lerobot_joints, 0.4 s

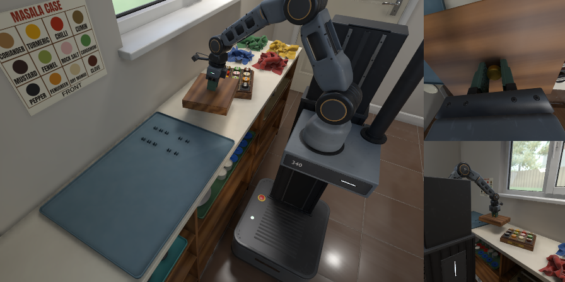R joints 99 30 100 5 42 -25, -2 -491 147, 4 -15 -99, -98 -22 -1, 25. Torso joints 541. Base. Camera 827 -52 703, -64 -34 -69, -48 88 2
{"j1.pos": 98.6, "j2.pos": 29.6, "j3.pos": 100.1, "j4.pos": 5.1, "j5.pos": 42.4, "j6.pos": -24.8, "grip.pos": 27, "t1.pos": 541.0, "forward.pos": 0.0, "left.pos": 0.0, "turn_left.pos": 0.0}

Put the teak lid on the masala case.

{"j1.pos": 110.3, "j2.pos": 34.1, "j3.pos": 93.0, "j4.pos": 7.4, "j5.pos": 45.7, "j6.pos": -39.8, "grip.pos": 16, "t1.pos": 541.1, "forward.pos": -0.1, "left.pos": 0.0, "turn_left.pos": 0.0}
